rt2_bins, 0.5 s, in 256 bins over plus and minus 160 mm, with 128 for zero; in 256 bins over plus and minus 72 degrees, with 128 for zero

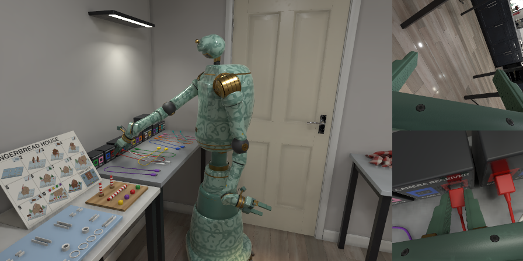R 626 -118 912, 57 -30 -77, -46 -89 0, 20. L -167 321 691, -90 31 -32, -2 69 72, 110. Base. Camera 401 1371 1437, -18 -95 -26, -98 18 1

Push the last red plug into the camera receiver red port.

0 135 124 128 128 128 128 255 128 128 128 128 128 128 0 128 128 128
